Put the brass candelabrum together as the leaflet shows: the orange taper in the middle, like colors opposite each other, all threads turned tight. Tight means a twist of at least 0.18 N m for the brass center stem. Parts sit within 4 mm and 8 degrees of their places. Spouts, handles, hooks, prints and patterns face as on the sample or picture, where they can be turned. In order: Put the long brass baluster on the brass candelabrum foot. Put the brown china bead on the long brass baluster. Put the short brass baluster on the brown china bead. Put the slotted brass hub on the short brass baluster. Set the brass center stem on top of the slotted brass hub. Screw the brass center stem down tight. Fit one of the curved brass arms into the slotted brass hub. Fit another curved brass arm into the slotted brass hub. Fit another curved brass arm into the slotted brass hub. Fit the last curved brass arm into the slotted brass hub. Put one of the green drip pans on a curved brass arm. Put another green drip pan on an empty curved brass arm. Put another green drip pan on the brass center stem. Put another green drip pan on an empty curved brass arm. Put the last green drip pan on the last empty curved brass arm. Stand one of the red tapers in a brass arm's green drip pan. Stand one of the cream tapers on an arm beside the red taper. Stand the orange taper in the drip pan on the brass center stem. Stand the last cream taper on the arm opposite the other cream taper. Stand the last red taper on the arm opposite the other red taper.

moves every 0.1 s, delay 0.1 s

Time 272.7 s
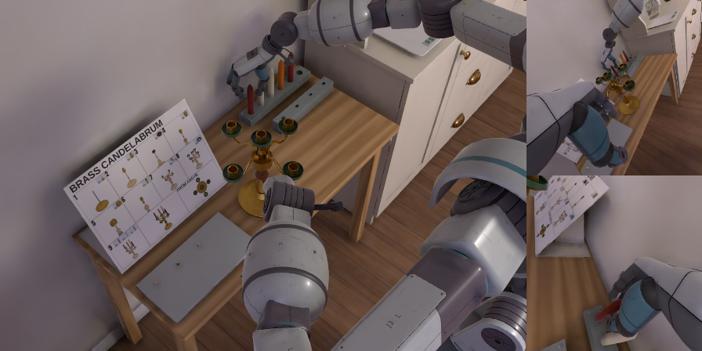C552 R488839595500600500400500494036t522530653i530586654m505586654e615744571 L510789440499600500524500403065t522485653i530400655m505400655e515709303

Re499505497
R500502500
hold
hold
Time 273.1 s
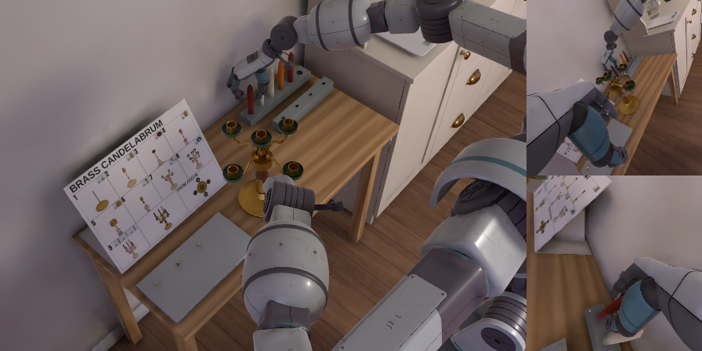C552 R488843595500600500400500494036t522530653i530586654m505586654e614747569 L510789440499600500524500403065t522485653i530400655m505400655e515709303

Rt500501500
Rt500504500i500497500m500496500
hold
Rt500504500i500496500
Rt499504500i500496500m500496500
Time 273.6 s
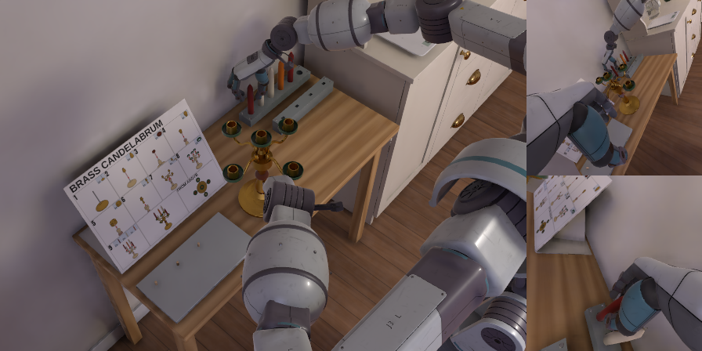C552 R488844595500600500400500494030t522533653i530584654m505583654e614747569 L510789440499600500524500403065t522485653i530400655m505400655e515709303

hold
Rt500503500i500496500m500496500
Rt500503500i500496500m500496500
Rt500503500
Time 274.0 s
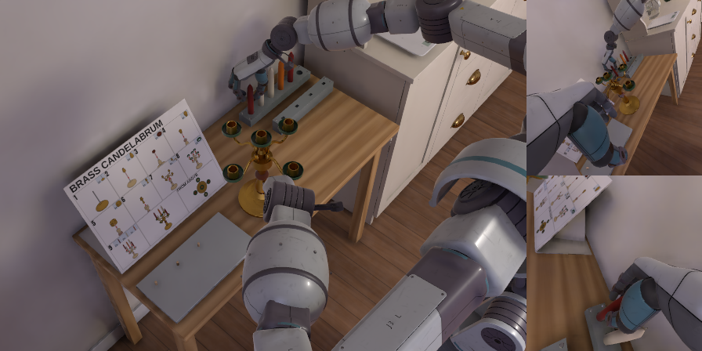C552 R488844595500600500400500494023t521536653i530580654m505580654e614747569 L510789440499600500524500403065t522485653i530400655m505400655e515709303

Rt500504500i500496500m500496500
Rt500504500i500496500m500496500
Rt500504500i500496500
Rt500499500i500501500m500496500
